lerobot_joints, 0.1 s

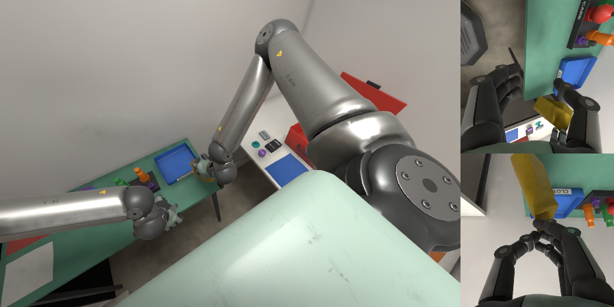R joints 100 23 -145 128 -34 -65 77, 497 -147 194, 71 6 -70, -12 99 -4, 0, tips 0 -4 143, 23 2 144, 0 13 148, -23 1 144. L joints 82 18 -118 123 -67 -49 13, 407 53 148, 42 -9 -90, 91 4 42, 56, tips 0 37 145, 23 -36 147, 0 -36 146, -23 -36 146. Torso joints 870. Base. Camera 116 -40 806, 48 -32 -82, -55 -83 0
{"right_j1.pos": 100.4, "right_j2.pos": 23.2, "right_j3.pos": -144.9, "right_j4.pos": 127.7, "right_j5.pos": -34.1, "right_j6.pos": -65.3, "right_j7.pos": 77.1, "right_grip.pos": 0, "right_thumb_x.pos": 0.0, "right_thumb_y.pos": -3.8, "right_thumb_z.pos": 142.7, "right_index_x.pos": 23.0, "right_index_y.pos": 2.5, "right_index_z.pos": 144.0, "right_middle_x.pos": 0.0, "right_middle_y.pos": 12.5, "right_middle_z.pos": 147.6, "right_ring_x.pos": -23.0, "right_ring_y.pos": 1.0, "right_ring_z.pos": 144.1, "left_j1.pos": 81.6, "left_j2.pos": 18.4, "left_j3.pos": -118.2, "left_j4.pos": 123.2, "left_j5.pos": -67.4, "left_j6.pos": -48.8, "left_j7.pos": 13.1, "left_grip.pos": 44, "left_thumb_x.pos": 0.0, "left_thumb_y.pos": 37.3, "left_thumb_z.pos": 145.0, "left_index_x.pos": 23.0, "left_index_y.pos": -35.5, "left_index_z.pos": 146.7, "left_middle_x.pos": 0.0, "left_middle_y.pos": -36.0, "left_middle_z.pos": 146.3, "left_ring_x.pos": -23.0, "left_ring_y.pos": -35.7, "left_ring_z.pos": 146.4, "t1.pos": 870.4, "forward.pos": 0.0, "left.pos": 0.0, "turn_left.pos": 0.0}

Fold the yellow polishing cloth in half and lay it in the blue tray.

{"right_j1.pos": 104.2, "right_j2.pos": 27.2, "right_j3.pos": -145.2, "right_j4.pos": 128.0, "right_j5.pos": -29.9, "right_j6.pos": -54.6, "right_j7.pos": 67.3, "right_grip.pos": 0, "right_thumb_x.pos": 0.0, "right_thumb_y.pos": 3.2, "right_thumb_z.pos": 139.1, "right_index_x.pos": 23.0, "right_index_y.pos": 2.8, "right_index_z.pos": 144.1, "right_middle_x.pos": 0.0, "right_middle_y.pos": 2.3, "right_middle_z.pos": 144.1, "right_ring_x.pos": -23.0, "right_ring_y.pos": 1.7, "right_ring_z.pos": 144.1, "left_j1.pos": 81.6, "left_j2.pos": 18.5, "left_j3.pos": -118.2, "left_j4.pos": 123.1, "left_j5.pos": -67.2, "left_j6.pos": -48.8, "left_j7.pos": 12.9, "left_grip.pos": 44, "left_thumb_x.pos": 0.0, "left_thumb_y.pos": 37.0, "left_thumb_z.pos": 145.0, "left_index_x.pos": 23.0, "left_index_y.pos": -35.1, "left_index_z.pos": 146.7, "left_middle_x.pos": 0.0, "left_middle_y.pos": -35.6, "left_middle_z.pos": 146.3, "left_ring_x.pos": -23.0, "left_ring_y.pos": -35.4, "left_ring_z.pos": 146.5, "t1.pos": 870.6, "forward.pos": -0.2, "left.pos": -0.2, "turn_left.pos": 0.0}
